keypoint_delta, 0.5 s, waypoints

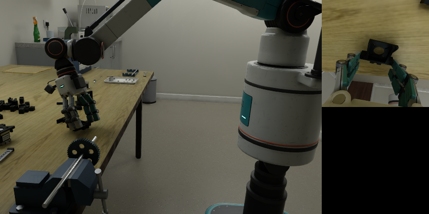R -248 319 842, 36 91 -22, 39 6 92, 81. Camera 362, 1 30 96, 100 -4 0

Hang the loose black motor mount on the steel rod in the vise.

R556469498525453459419528435
